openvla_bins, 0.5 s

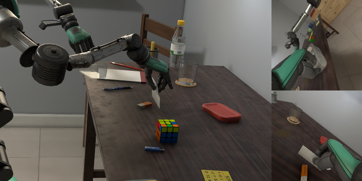R 77 -14 1606, 2 88 47, 95 -17 27, 0, tips 15 37 124, 20 50 125, 4 49 125, -13 46 121, -28 87 110. L -208 -116 1717, 27 92 30, -43 -16 89, 0, tips 15 -37 125, 21 -51 125, 4 -51 124, -13 -50 121, -29 -51 109. Camera 1343, 9 -94 -33

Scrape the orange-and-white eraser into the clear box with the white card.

128 128 128 128 128 128 0 127 128 128 128 128 128 128 128 128 128 128 128 128 128 128 77 184 123 126 158 140 0 128 128 128 128 128 128 128 128 128 128 128 128 128 128 128
